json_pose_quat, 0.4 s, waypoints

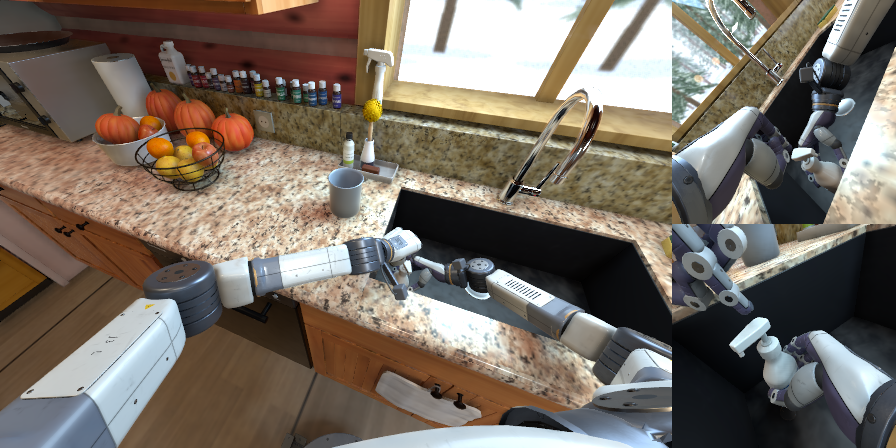R 496 -296 838, -11 79 -61, 99 13 0, 49, tips 16 16 124, 21 79 125, 4 81 125, -13 77 122, -28 83 109. L 496 -290 965, 27 -33 -91, -28 87 -40, 0, tips 21 -44 80, 17 -49 125, 6 -44 74, -10 -40 66, -22 -39 60. Base. Head -11 46. Camera 130 -16 1522, 68 -14 -72, -20 -98 0
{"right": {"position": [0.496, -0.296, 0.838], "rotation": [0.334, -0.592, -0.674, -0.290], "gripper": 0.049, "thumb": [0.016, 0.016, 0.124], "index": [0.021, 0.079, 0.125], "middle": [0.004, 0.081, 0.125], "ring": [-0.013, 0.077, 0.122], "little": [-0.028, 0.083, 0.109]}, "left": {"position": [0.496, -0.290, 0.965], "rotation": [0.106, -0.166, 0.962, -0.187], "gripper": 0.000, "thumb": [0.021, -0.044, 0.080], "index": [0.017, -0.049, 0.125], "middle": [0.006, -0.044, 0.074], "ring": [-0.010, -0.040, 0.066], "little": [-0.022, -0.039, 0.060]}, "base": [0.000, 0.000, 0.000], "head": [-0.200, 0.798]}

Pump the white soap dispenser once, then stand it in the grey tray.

{"right": {"rotation": [0.334, -0.592, -0.674, -0.291], "gripper": 0.035, "thumb": [0.017, 0.039, 0.120], "index": [0.020, 0.065, 0.123], "middle": [0.004, 0.074, 0.124], "ring": [-0.012, 0.073, 0.121]}, "left": {"position": [0.496, -0.290, 0.977], "thumb": [0.021, -0.045, 0.080], "middle": [0.006, -0.043, 0.074], "ring": [-0.010, -0.041, 0.066]}}
